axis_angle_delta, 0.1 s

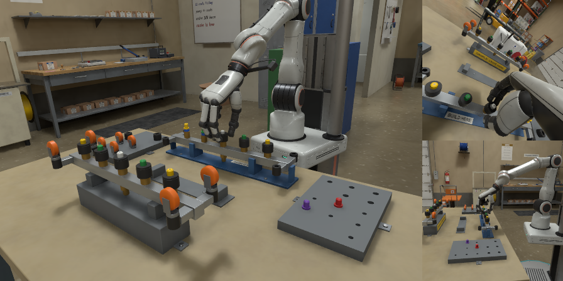R 519 120 108, -1 -1 -100, 100 -2 -1, 36, tips 21 38 176, 33 95 178, 8 95 178, -14 57 94, -31 55 85. Base. Camera 1085 815 402, -56 -76 -33, -79 61 -5

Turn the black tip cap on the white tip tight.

position: 0.0 -0.1 0.0; rotation: 0.09 -0.07 0.99 8.2; gripper: 3.6; thumb: 0.0 0.0 0.0; middle: 0.0 0.0 0.0; little: 0.0 0.0 0.0
base: 0.0 0.0 0.0
